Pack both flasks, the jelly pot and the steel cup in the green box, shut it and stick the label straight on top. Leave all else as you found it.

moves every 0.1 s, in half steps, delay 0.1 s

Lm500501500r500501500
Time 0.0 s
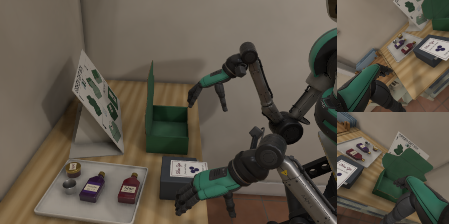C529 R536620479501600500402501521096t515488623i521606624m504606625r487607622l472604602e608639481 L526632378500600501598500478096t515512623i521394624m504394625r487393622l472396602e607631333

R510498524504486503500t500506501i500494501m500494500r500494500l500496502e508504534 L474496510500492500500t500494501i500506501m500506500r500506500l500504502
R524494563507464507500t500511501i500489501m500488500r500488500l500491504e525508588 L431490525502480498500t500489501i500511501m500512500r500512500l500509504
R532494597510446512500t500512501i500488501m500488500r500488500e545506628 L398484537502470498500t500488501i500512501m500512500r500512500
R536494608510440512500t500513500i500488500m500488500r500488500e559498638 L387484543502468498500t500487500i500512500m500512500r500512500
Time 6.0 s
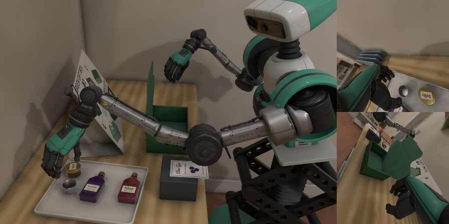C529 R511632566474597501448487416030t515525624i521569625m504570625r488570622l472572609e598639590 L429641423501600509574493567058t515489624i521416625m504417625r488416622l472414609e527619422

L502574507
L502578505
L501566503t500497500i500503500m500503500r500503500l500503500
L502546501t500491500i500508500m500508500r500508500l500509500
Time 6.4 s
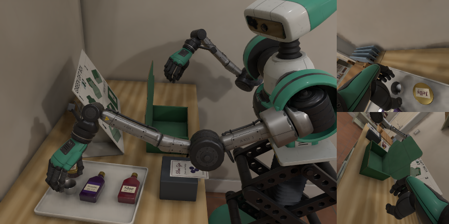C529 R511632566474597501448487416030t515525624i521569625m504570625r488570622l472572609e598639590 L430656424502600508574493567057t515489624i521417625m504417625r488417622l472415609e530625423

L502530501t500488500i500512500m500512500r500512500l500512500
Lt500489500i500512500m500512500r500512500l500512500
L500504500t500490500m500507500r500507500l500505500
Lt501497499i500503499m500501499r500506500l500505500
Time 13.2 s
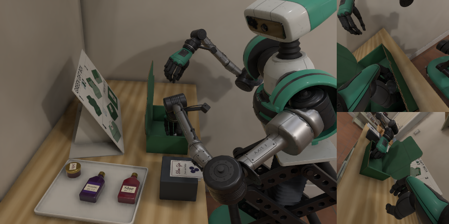C529 R511632566474597501448487416030t515525624i521569625m504570625r488570622l472572609e598639590 L515662492505600493496493400033t515477624i521431625m504428625r488436622l472434609e537624393

Lt500506500i500493500m500494500r500490500l500490500
Lt500506500m500496500r500489500l500488500
L502490501i500495500r500490500
L502470501e492482499
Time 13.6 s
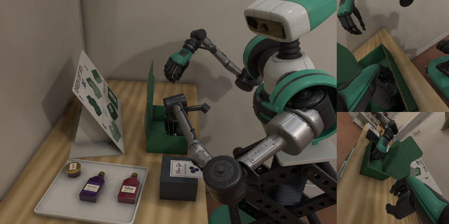C529 R511632566474597501448487416030t515525624i521569625m504570625r488570622l472572609e598639590 L515662492505600493497493400044t515483624i521424625m504423625r488425622l472423609e537624393

L500442500r500498500
L499416496
L501410485t500504500i500496500m500496500r500496500l501496500
L499420468499498502500t500509500i500490500m500490500r500491500l501490500
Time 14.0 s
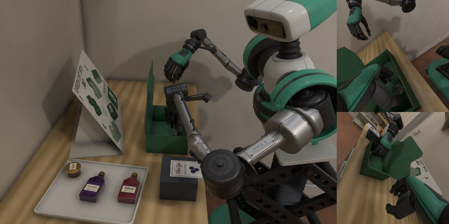C529 R511632566474597501448487416030t515525624i521569625m504570625r488570622l472572609e598639590 L515649491504600493497494400046t515484624i521423625m504423626r488422622l472420609e535620393

L495446443498496506500t500509500r500491500l501493500
L493472414497496508500
L493492397497494508500l500498500
L492502387497494508500
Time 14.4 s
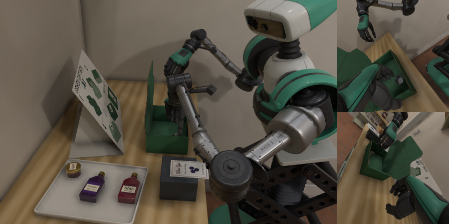C529 R511632566474597501448487416030t515525624i521569625m504570625r488570622l472572609e599639590 L514640478500600492499492400065t514493624i521413625m504413625r487413622l473413609e538614385

L490504386499494508500
L487504389498494510500e578468420
L479504399497494509500e571466434
L466502413497494509500
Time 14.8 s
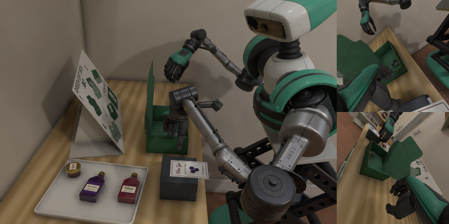C529 R511632566474597501448487416030t515525624i521569625m504570625r488570622l472572609e598639590 L512641455494599492504492400065t515493624i521413625m504413625r487412622l473410609e553610367

L450500433497494508500
L433500450497494508500
L418502468497494509500
L403500486498494510500
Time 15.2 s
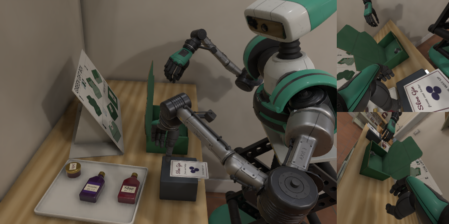C529 R511632566474597501448487416030t515525624i521569625m504570625r488570622l472572609e598639590 L500641442489599490509491401065t515493624i521413625m504413625r487412622l473410609e560607362

L394498498498494510500
L388498504498494510500
L387498508498494512500e438502552
L387498508498494512500
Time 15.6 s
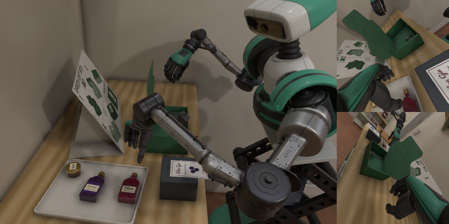C529 R511632566474597501448487416030t515525624i521569625m504570625r488570622l472572609e598639590 L479641441483598488514491401065t515493624i521413625m504413625r487412622l473410609e550610369

L385496507498494512500
L385498507498494510500
L385498507498494512500
L387498508498494512500
